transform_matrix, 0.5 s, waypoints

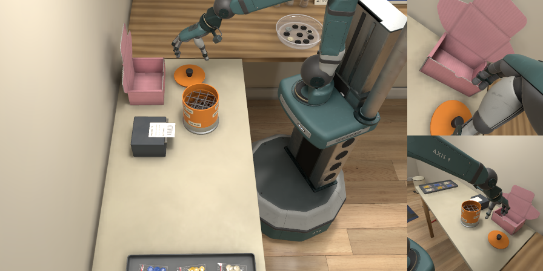R 437 -242 963, 0 1 -100, 82 -58 -1, 88, tips 15 -12 123, 21 91 126, 4 92 126. Base. Camera 824 740 1904, -25 -54 -80, -92 40 1
matrix: 0.576 0.818 -0.001 0.437 0.818 -0.576 0.008 -0.242 0.006 -0.006 -1.000 0.963; gripper: 0.088; thumb: 0.015 -0.012 0.123; index: 0.021 0.091 0.126; middle: 0.004 0.092 0.126
base: 0.000 0.000 0.000

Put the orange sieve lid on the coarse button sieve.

matrix: 0.643 0.766 0.002 0.425 0.766 -0.643 -0.003 -0.289 -0.001 0.003 -1.000 0.890; gripper: 0.056; thumb: 0.015 0.010 0.125; index: 0.021 0.079 0.126; middle: 0.004 0.080 0.126
